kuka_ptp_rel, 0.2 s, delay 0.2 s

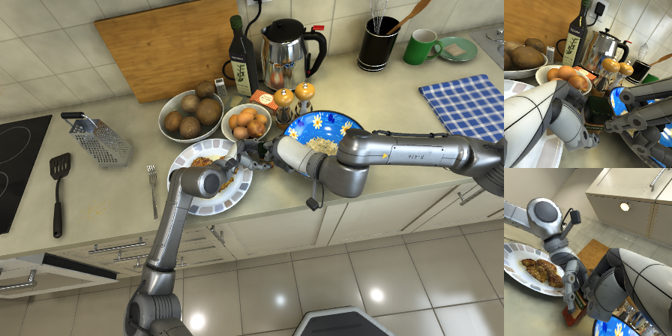R joints 74 30 -59 103 -156 48 -124, 641 175 98, 46 42 -78, 55 56 62, 0, tips 23 48 87, 19 52 135, 7 47 80, -11 43 72. L joints 34 51 -19 91 -98 51 -138, 682 183 46, 2 -81 -59, -100 -6 4, 46, tips 13 -19 134, 25 -81 135, 6 -82 135, -11 -83 131. Torso joints 655. Camera 251 191 708, 52 5 -86, -12 -98 -13

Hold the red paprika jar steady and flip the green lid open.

R: PTP_REL {A1 -0.19, A2 -0.21, A3 -0.14, A4 -0.33, A5 -0.31, A6 -0.27, A7 0.02}
R: GRIP(0.6)
L: GRIP(27.7)
L: SET_thumb({thumb_x 1.1, thumb_y -14.6, thumb_z -2.8})
L: SET_index({index_x -1.0, index_y 5.8, index_z -1.0})
L: SET_middle({middle_x 0.0, middle_y 2.0, middle_z -0.9})
L: SET_ring({ring_x 0.0, ring_y 3.0, ring_z 0.0})
